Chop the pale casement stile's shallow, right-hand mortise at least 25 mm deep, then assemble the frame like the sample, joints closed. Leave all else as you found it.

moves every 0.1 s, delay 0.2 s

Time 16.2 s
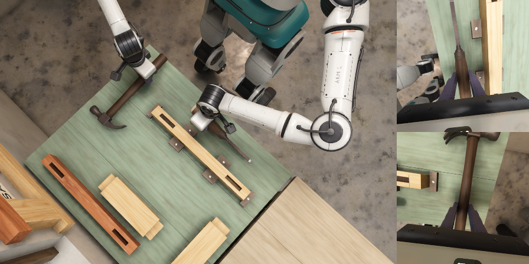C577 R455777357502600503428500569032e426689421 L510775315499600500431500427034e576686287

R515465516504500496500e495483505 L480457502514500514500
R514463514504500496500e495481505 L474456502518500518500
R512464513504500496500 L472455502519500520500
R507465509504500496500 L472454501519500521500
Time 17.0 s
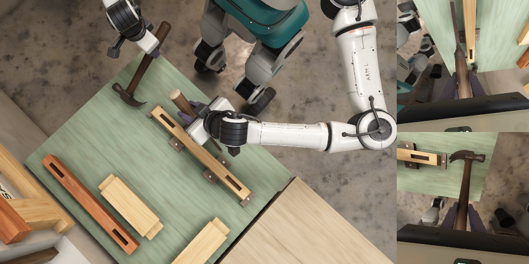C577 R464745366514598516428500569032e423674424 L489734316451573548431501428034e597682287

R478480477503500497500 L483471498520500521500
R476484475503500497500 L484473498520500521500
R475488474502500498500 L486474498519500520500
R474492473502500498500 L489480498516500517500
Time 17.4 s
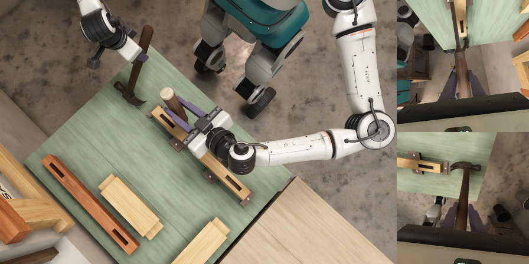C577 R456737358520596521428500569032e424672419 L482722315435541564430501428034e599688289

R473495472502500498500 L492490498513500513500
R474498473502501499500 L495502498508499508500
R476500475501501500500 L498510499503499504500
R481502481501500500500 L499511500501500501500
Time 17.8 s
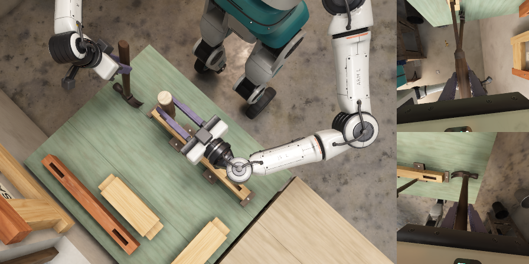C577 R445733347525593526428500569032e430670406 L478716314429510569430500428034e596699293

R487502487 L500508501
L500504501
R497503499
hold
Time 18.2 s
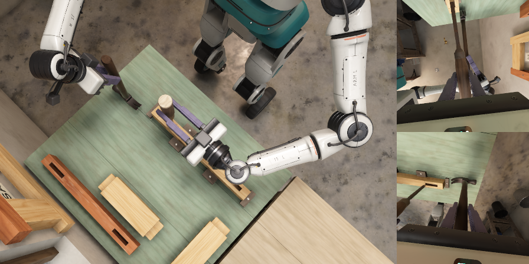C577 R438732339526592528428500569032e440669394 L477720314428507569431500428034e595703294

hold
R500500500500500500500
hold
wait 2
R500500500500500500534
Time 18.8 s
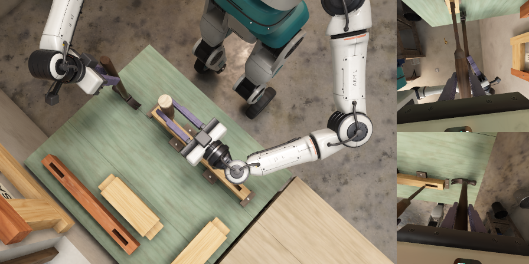C577 R438732339526593527428500569032e440669393 L477720314428507569431500428034e595703294

hold
hold
hold
hold
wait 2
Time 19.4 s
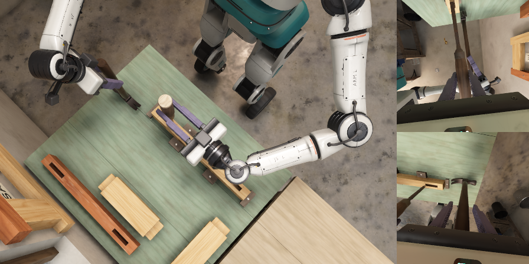C577 R438732339526593527428500569066e440669393 L477720314428507569431500428034e595703294

R500503500498500503500
R499506501495500506500
R499507501492500508500
R499506501490500509500
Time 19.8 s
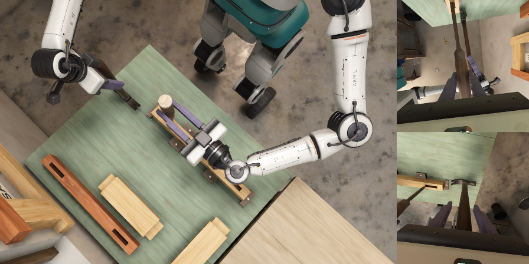C577 R438733339523594525428499569066e439669395 L477720314428507569431500428034e595703294

R500506501489500510500
R500506501489500511500
R500504501490500509500
R501503500492500506500
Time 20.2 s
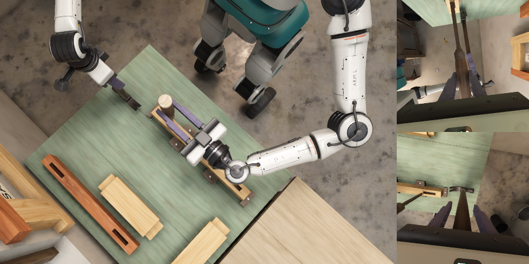C577 R437736340508599510428499569066e430668406 L477720314428507569431500428034e595703294

R501502500496500504500
hold
R500500500500500500500
hold
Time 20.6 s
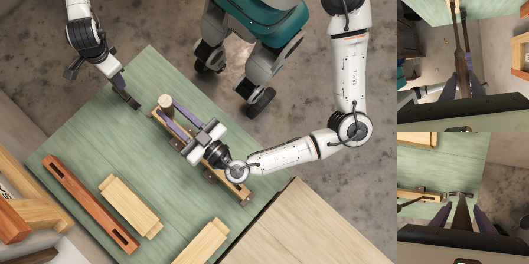C577 R438737340499600501428499569066e426668414 L477720314428507569431500428034e595703294

hold
hold
hold
R501502500500499500500
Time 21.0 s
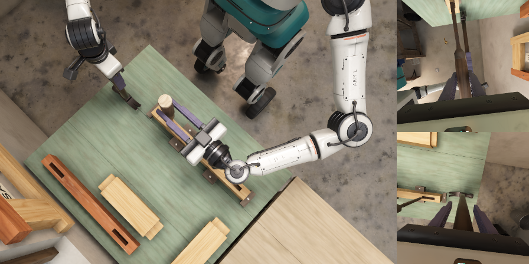C577 R438737340500600501428499569066e426668414 L477720314428507569431500428034e595703294

R501503500499499500460
R501503500499499500460
R500501501500500499460
hold
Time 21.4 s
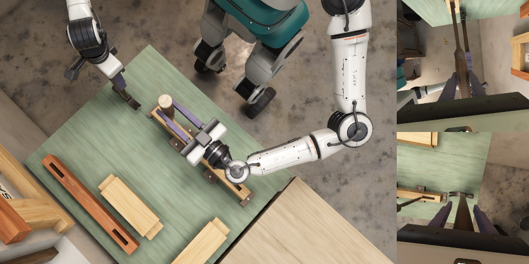C577 R438738340500600500427500569066e426668414 L477720314428507569431500428034e595703294

R499500500500500500500
R500500500500500501460
R500500500500500500466
hold
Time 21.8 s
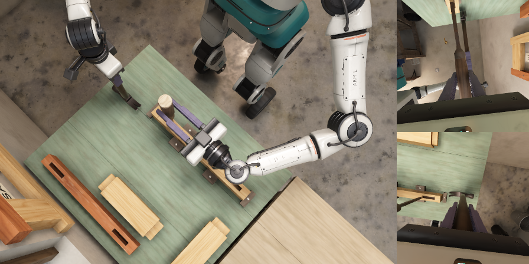C577 R438738340500600500427500568033e426669414 L477720314428507569431500428034e595703294

hold
hold
R498494503
R494487506
R489474510499500500500
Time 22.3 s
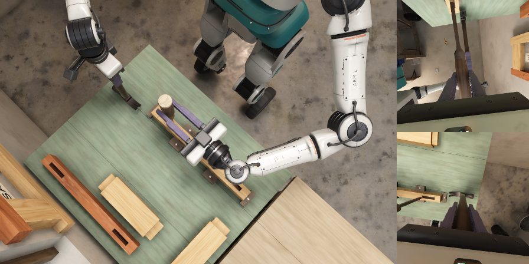C577 R438738340500600500427500568034e426669414 L477720314428507569431500428034e595703294

R488463513498500499500
R488457517494500495500
R488454520490500490500
R490451523486500485500
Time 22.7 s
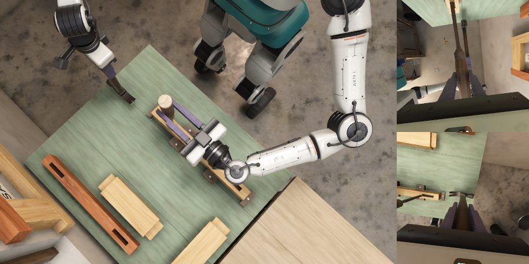C577 R434729344501600499427502568034e424665420 L477720314428507569431500428034e595703294

R492449524483500481500
R493448524482500480500
R494447523482500480500
R495447520481501480500
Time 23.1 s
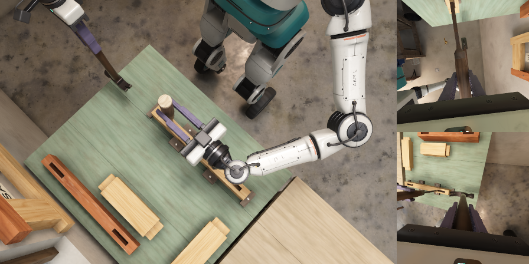C577 R429706355527593475432537564034e419664447 L477720314428507569431500428034e595703294

R497449515480501479500
R502453506480500479500
R508458496480500480500e503507515
R512461488480500480500
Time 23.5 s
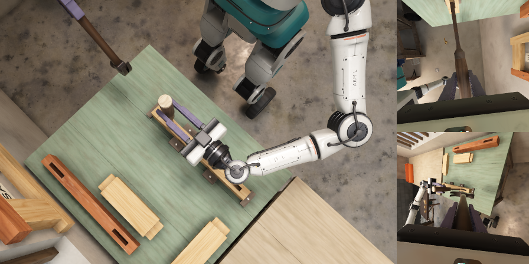C577 R427686363549573453447568551034e420666458 L477720314428507569431500428034e595703294

R515464485480500479500
R520473480482500480500
R525483476483500482500
R530495472485500484500
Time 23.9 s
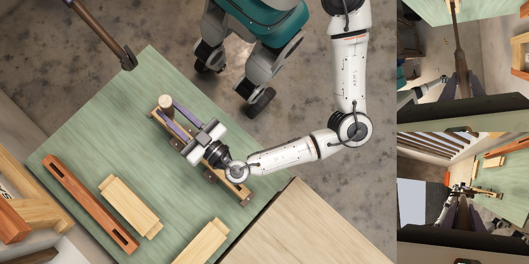C577 R431669358566539436472592527034e421670463 L477720314428507569431500428034e595703294

R531504471487499486500
R526506477491499490500
R518503485494499493500
R510500494495499496500
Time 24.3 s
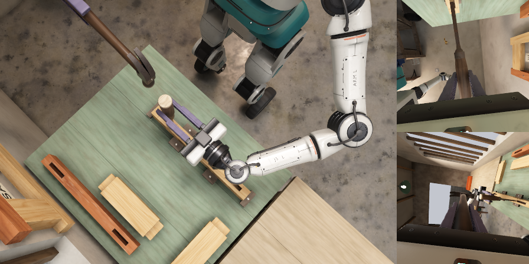C577 R443667346571509430494600506034e421680461 L477720314428507569431500428034e595703294

hold
hold
R501497500497499496500
hold
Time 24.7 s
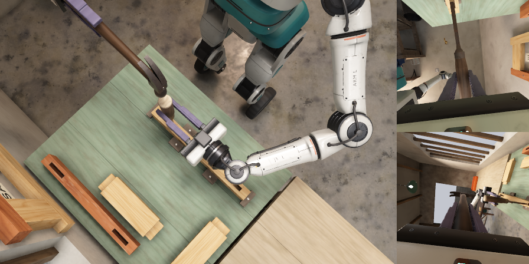C577 R447669342572503430497600502034e421683459 L477720314428507569431500428034e595703294

R501497500497500496500 L501501500
L502502499
R501497501497500497500 L503504499
L503505499
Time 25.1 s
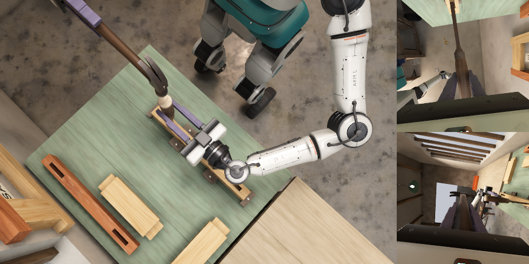C577 R447669342572501431499600501034e422684459 L477721314428507569431500428034e595703294

R500498500497500497500 L502505500
L501504500
L500505500
L500505500
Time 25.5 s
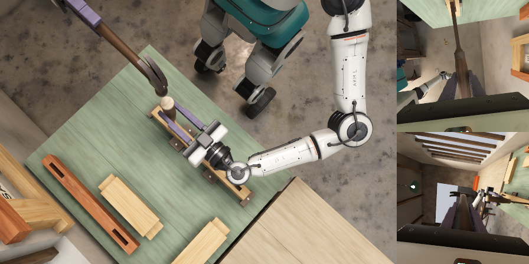C577 R447669342572501431500600501034e422684459 L478723313428507569431500428034e596704294

L500505501
L500504501
R501497500497500497500 L500503500
L501502500
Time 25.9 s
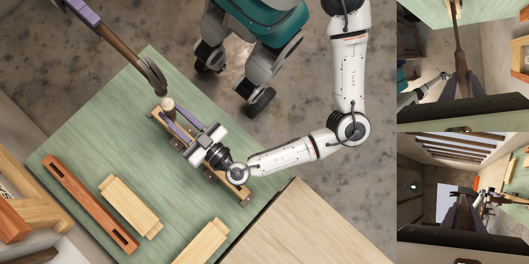C577 R447669342572501431500600501034e422684459 L478725314428507569431500428034e595705295

L501501500
hold
hold
L501501500
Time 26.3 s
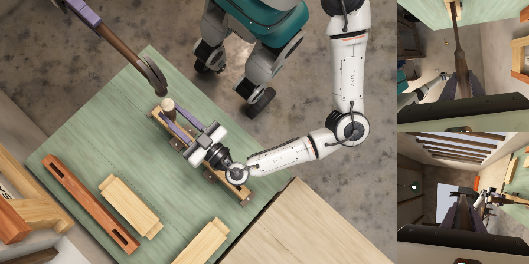C577 R447669342572500431500600500034e422684459 L478726313428507569431500428034e595706295

L501502500
L501504500
L500504500
L500505500
hold
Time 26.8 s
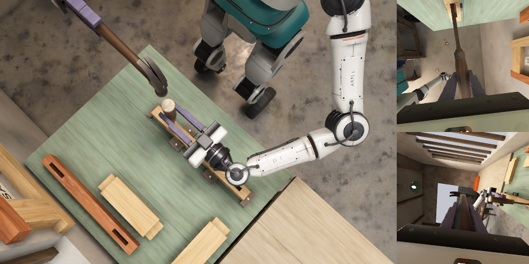C577 R448669342572500431500600500034e422684459 L478727313428507569431500428034e595706295

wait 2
R514474495484499485500
R524457492474499474500
R515481496484500483500
R500528500503500502500
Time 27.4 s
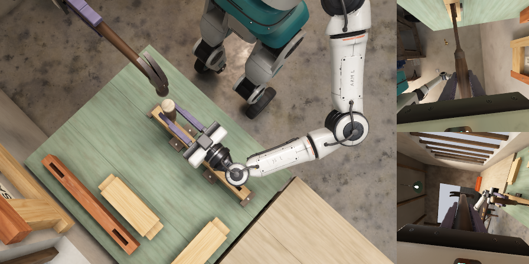C577 R450665341572489431507599492034e422687458 L478727313428507569431501428034e594706295

R488595502520500521500e496482512
R481635504528500528500e496484507
R488578505515500514500e500498503
R501500501499501498500e501503502
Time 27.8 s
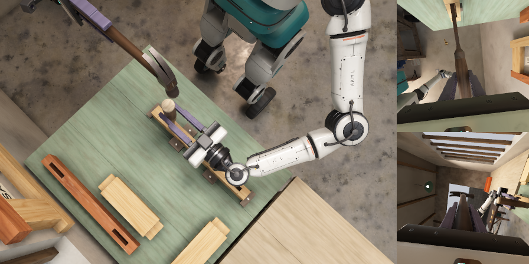C577 R451688341572502431499600501034e423689459 L478727313428506569431500428034e594706295

R507465497496501495500e499496502
R509446497493500492500e498495499 L501505499
R511414497485500486500e499500494
R511407498482500481500e501509489
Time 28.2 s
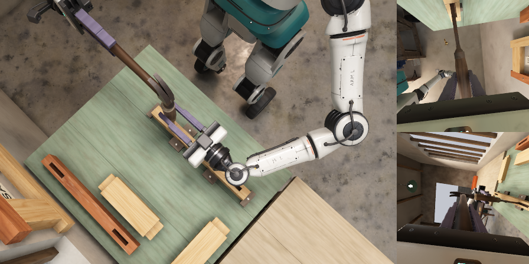C577 R451686341572495431504600497034e423691460 L478727313428506569431501428034e594706295

R505450500489499488500e501507492
R496518501502499502500e501502501
R486597501519500520500e500494509
R481636504528501529500e499493507
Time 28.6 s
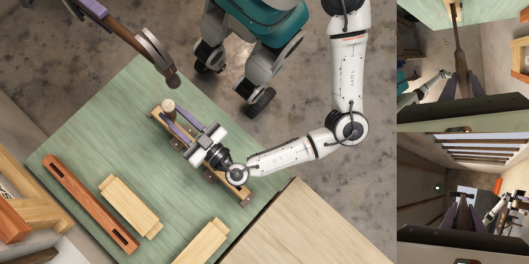C577 R455659340569471434520596480034e423692457 L479727313428506569431500428034e594706295

R489578505515500514500e500500502
R500500501501500498500e501502502
R502454498499501498500
R501434498499500499500
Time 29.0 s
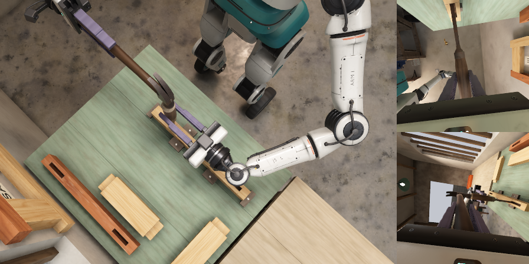C577 R449695342573504431496600502041e424691459 L478727313428506569431500428034e594706295

R500444500497500498500
R500480501
hold
hold
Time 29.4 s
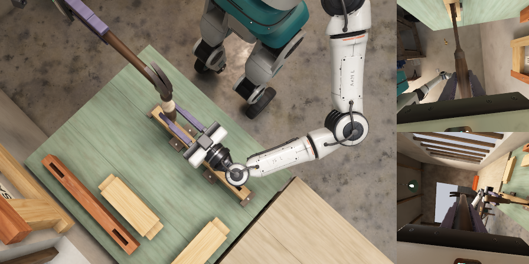C577 R450675341572500431500600500034e422686459 L479727313428506569431500428034e594706295

R501496499496500496500
hold
R506478497490500490500
R516443494478499478500
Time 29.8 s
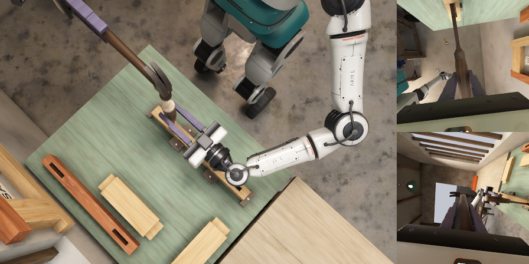C577 R449675341572501431499600501034e422685459 L478727313428506569431500428034e594706295

R516447495479499478500
R505492499493499492500
R492560501511500511500
R482628504527500527500
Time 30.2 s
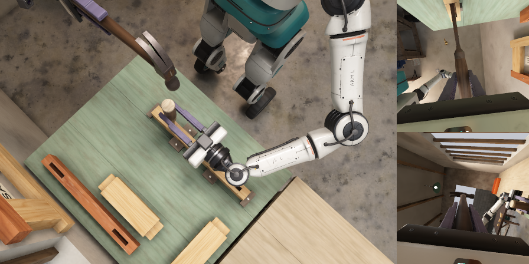C577 R455659339569470434521595479034e424694456 L479727313428506569431500428034e594706295

R484616505523501524500
R496528503503500503500e499496503
R505483499500500496500e497490502
R508456496496500495500e498492502
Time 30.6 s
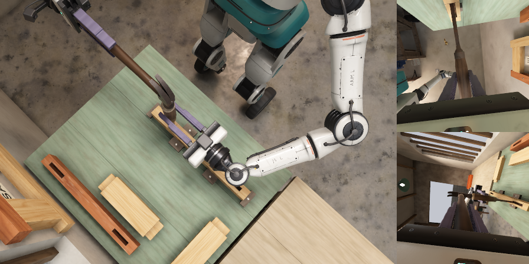C577 R449693341573504431496600501037e424692458 L478727313428506569431500428034e594706295

R511428496488500489500e499498498
R511404497481500481500e500505491
R508424499484500483500e501508490
R501482501495500495500e501504498
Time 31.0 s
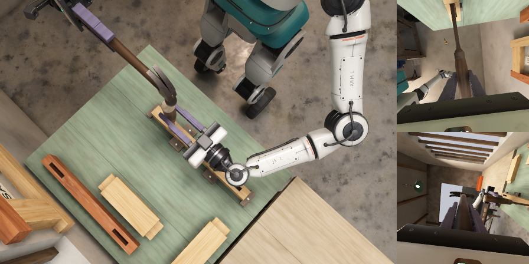C577 R453672340571483432512599488034e423692457 L478727313428506569431500428034e594706295

R492560501511500511500e500496507
R482629503526500527500e499491509
R483616505523501523500e500497505
R495527503503500503500e502505502
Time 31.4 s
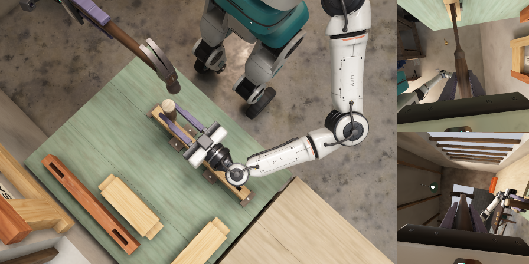C577 R452678340572493431505600495034e423688459 L478727313428506569431500428034e594706295

R502477500500501498500e499495503
R502439498500500498500e494480500 L501506499
R500433499498500498500e494480497
R499463500498500500500e497489497 L501505500
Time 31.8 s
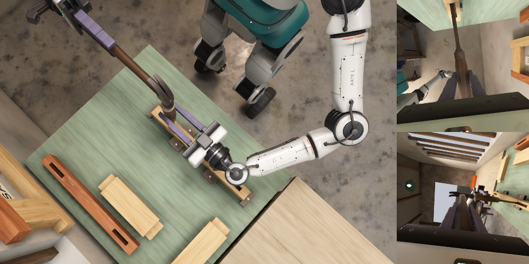C577 R449691341572500431500600500034e423691459 L478727313428507569431500428034e594706295

Re500499500
hold
R501496500497500496500
R501496500
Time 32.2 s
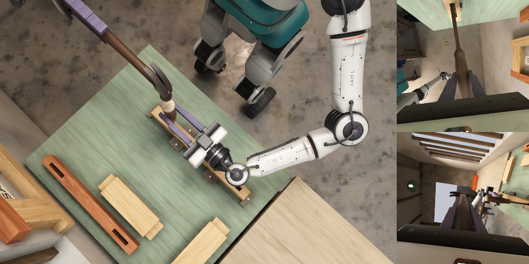C577 R449675341572502431498600501034e422685458 L478727313428506569431500428034e594706295

R506478498490500489500
R516445495478500477500
R515450496479500478500
R504494500493499493500
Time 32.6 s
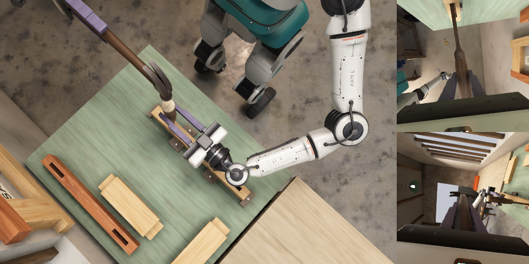C577 R451667340572488431509599492034e423690457 L478727313428506569431500428034e594706295

R492560501511500512500
R483627504526500528500
R484616506523501523500
R496528503504500503500
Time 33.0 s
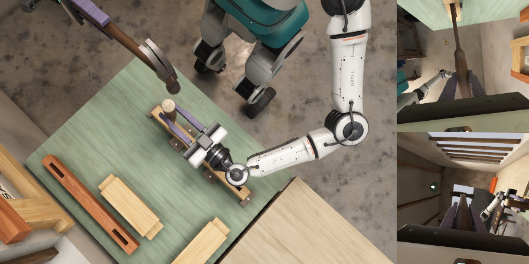C577 R453671340572484432511599488034e423692458 L478727313428506569431500428034e594706295

R505483499500500497500
R508457496496500495500
R510429496489500488500
R512404497481500480500e498498492
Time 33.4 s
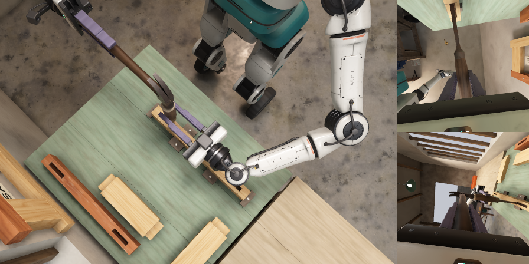C577 R450692341572499431501600499034e424694459 L478727313428506569431500428034e594706295

R509424499484500483500e499500492
R501482500496500496500e500501498
R491559501511500512500e500496507
R482628504525500527500e499492509
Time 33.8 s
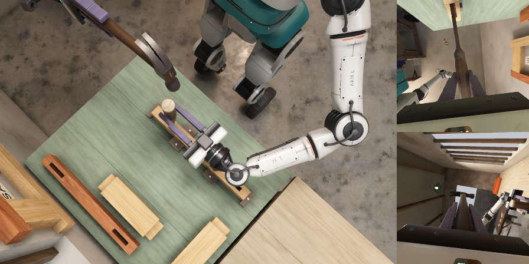C577 R455659340569471434521596480034e423692457 L479727313428506569431500428034e594706295

R483616506523500523500e500497505
R496528502503500503500e502506502
R502477499500501497500e499494503
R502439498500500498500e494479500
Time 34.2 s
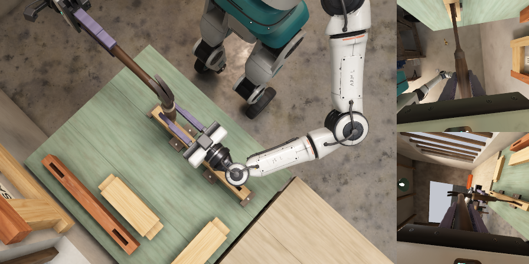C577 R449695341573503431497600501039e424692459 L478727313428506569431500428034e594706295

R500433499498500498500e494479498 L501505500
R500464501499500500500e497489498
R499490500e500500499
hold
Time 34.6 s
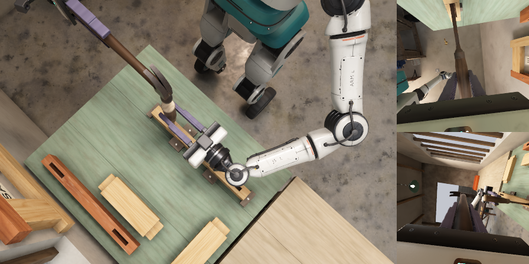C577 R450676341572499431501600499034e422686459 L479727313428506569431500428034e594706295

R501495499496500496500
hold
R500497500496500496500
hold
